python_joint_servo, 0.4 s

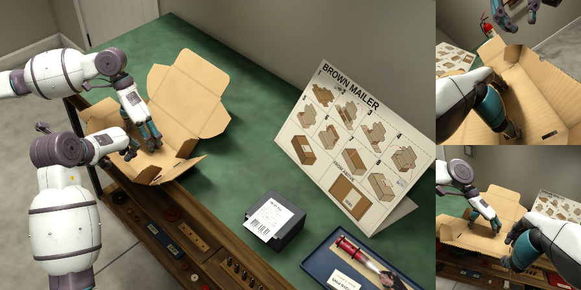R joints 37 30 -29 137 12 -92 56, 574 -86 979, 17 24 -96, 98 -13 14, 31, tips 21 31 153, 30 81 154, 6 83 154. L joints 65 26 -47 84 78 -77 -52, 727 35 862, 1 -2 -100, -1 100 -2, 105, tips 22 5 153, 30 -121 155, 6 -121 155. Torso joints 502. Base. Camera 243 -848 1866, 46 50 -73, 73 -69 -1
right.servo_j([0.643, 0.521, -0.514, 2.398, 0.218, -1.607, 0.978])
right.gripper.move(0.031)
right.move_thumb(0.021, 0.031, 0.153)
right.move_index(0.030, 0.081, 0.154)
right.move_middle(0.006, 0.083, 0.154)
left.servo_j([1.143, 0.460, -0.812, 1.465, 1.353, -1.341, -0.912])
left.gripper.move(0.105)
left.move_thumb(0.022, 0.005, 0.153)
left.move_index(0.030, -0.121, 0.155)
left.move_middle(0.006, -0.121, 0.155)
torso.move(0.502)
base.move(0.000, 0.000, 0.000)

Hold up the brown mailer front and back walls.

right.servo_j([0.626, 0.413, -0.941, 2.330, -0.530, -1.447, 1.003])
right.gripper.move(0.030)
right.move_thumb(0.022, 0.033, 0.153)
right.move_index(0.030, 0.083, 0.155)
right.move_middle(0.006, 0.082, 0.154)
left.servo_j([1.152, 0.455, -0.825, 1.455, 1.341, -1.353, -0.906])
left.gripper.move(0.106)
left.move_thumb(0.021, 0.005, 0.154)
left.move_middle(0.007, -0.123, 0.156)
torso.move(0.500)
